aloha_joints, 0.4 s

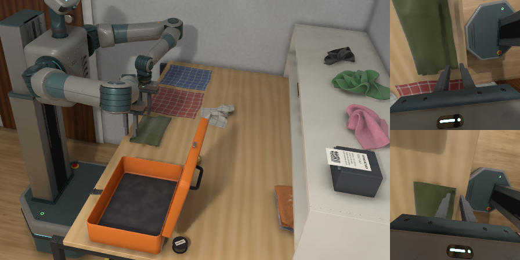R joints 105 28 -112 137 -93 71 18, 396 -102 35, 0 0 -100, -100 0 0, 30. L joints 95 29 -101 135 87 -81 16, 403 94 35, 0 0 -100, -100 0 0, 30. Torso joints 587. Base. Camera 875 -1472 1068, -11 81 -57, 98 18 6
[1.663, 0.512, -1.767, 2.364, 1.515, -1.410, 0.275, 0.24, 1.825, 0.489, -1.953, 2.397, -1.616, 1.234, 0.308, 0.23, 0.587, 0.000, 0.000, 0.000]

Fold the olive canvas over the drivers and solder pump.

[1.711, 0.535, -1.728, 2.379, 1.590, -1.426, 0.260, 0.24, 1.871, 0.499, -1.911, 2.398, -1.537, 1.252, 0.284, 0.23, 0.587, 0.000, 0.000, 0.000]
